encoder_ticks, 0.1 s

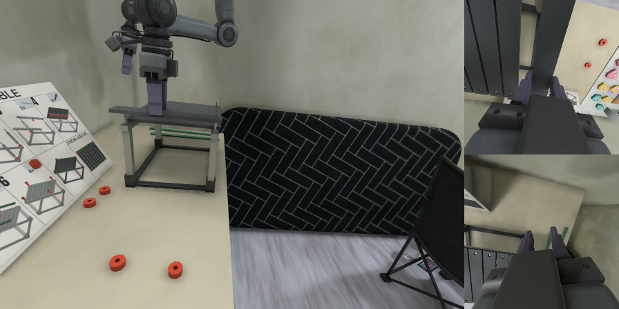R joints -17 4 2 114 14 -86 -14, 373 -312 302, 20 -10 -98, -1 -100 10, 36. L joints 66 31 -116 104 -57 -29 -44, 316 145 255, 0 0 -100, 39 92 0, 39. Torso joints 758. Base. Camera 393 688 381, -44 -80 -40, -89 44 12
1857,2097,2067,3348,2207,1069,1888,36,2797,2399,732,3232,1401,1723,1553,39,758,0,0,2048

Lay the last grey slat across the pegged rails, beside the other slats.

1857,2097,2067,3348,2207,1069,1888,36,2795,2393,734,3231,1398,1721,1559,29,758,0,0,2048
